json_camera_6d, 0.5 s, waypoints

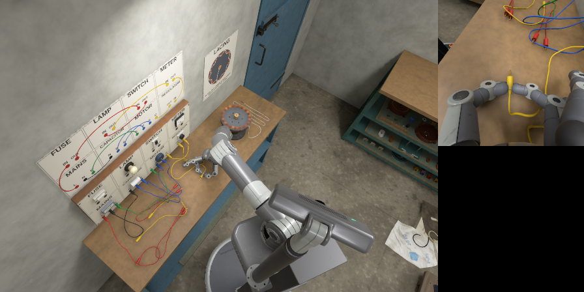R -100 171 1718, -46 86 24, -87 -49 7, 5, tips 0 -17 158, 30 116 164, 0 12 159, -30 120 161. Base. Camera 2381, 7 -53 -85
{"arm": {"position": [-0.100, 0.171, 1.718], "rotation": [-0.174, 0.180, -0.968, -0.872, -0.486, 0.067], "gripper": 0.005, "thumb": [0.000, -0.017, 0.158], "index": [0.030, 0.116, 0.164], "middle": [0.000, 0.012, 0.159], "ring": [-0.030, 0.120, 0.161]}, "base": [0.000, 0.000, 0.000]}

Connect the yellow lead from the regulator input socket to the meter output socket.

{"arm": {"position": [-0.099, 0.164, 1.706], "rotation": [-0.176, 0.177, -0.968, -0.872, -0.484, 0.070], "gripper": 0.000, "thumb": [0.000, -0.004, 0.152], "index": [0.030, 0.101, 0.173], "middle": [0.000, -0.007, 0.150], "ring": [-0.030, 0.105, 0.171]}, "base": [0.000, 0.000, 0.000]}
